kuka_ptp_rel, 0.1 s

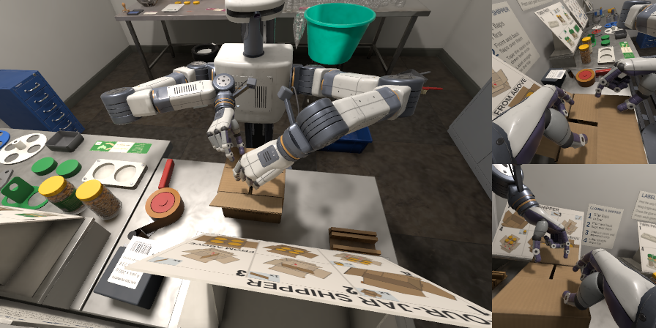R joints 101 28 -82 138 -146 100 -56, 470 6 176, 54 43 -73, 84 -27 46, 28, tips 16 18 124, 15 79 125, 6 43 74, -10 40 66, -22 39 60. L joints 113 36 -93 82 132 -69 -7, 545 64 195, -29 -18 -94, -52 86 0, 45, tips 14 -6 125, 15 -88 125, 6 -44 75, -10 -40 66, -22 -39 60. Torso joints 445. Base. Camera 883 122 635, -63 -14 -76, -16 99 -5

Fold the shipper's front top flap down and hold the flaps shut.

R: PTP_REL {A1 0.03, A2 0.04, A3 0.05, A4 -0.03, A5 0.07, A6 -0.05, A7 -0.05}
R: GRIP(44.6)
R: SET_thumb({thumb_x 0.0, thumb_y -1.6, thumb_z -0.5})
L: PTP_REL {A1 0.65, A2 0.53, A3 -0.27, A4 -0.50, A5 0.21, A6 0.87, A7 2.22}
L: GRIP(40.6)
L: SET_thumb({thumb_x 0.3, thumb_y -0.9, thumb_z 0.2})
